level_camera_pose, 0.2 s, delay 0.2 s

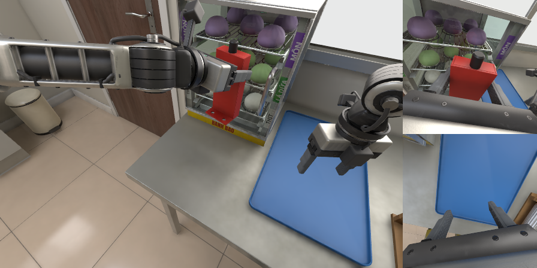R 277 358 226, 0 100 0, 100 0 -5, 79. L 68 199 389, 66 34 67, 71 0 -70, 72. Base. Head 3 47. Camera 491, 0 73 68, 100 0 0
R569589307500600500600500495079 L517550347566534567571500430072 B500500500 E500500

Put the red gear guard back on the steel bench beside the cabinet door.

L520573350566534567571501430062 E499500
